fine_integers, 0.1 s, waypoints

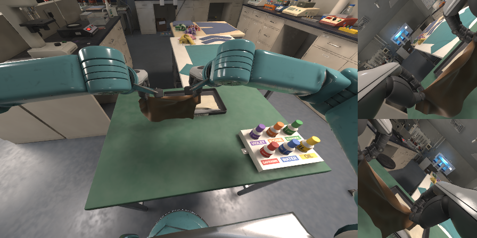R 536 -119 985, 21 0 -98, 97 10 21, 0, tips 15 39 123, 21 54 125, 4 55 124. L 537 62 987, 22 0 -98, -97 11 -22, 0, tips 16 -42 123, 21 -56 125, 4 -53 124. Base. Head -8 50. Camera 184 -11 1264, 64 -9 -77, -14 -99 0
53600,-11874,98461,19972,22125,2142,21,1545,3901,12333,2085,5386,12469,362,5457,12441,53694,6165,98686,-19816,22094,-2124,0,1594,-4179,12335,2107,-5555,12544,437,-5303,12429,0,0,0,-1388,8720

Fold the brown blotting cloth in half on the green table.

54940,-11235,97604,19775,21908,2481,0,1635,4505,12114,2076,4972,12331,383,5200,12326,55028,6967,97768,-19646,21890,-2406,31,1572,-4963,12044,2049,-4763,12245,447,-5166,12435,3,12,-2,-1412,8718
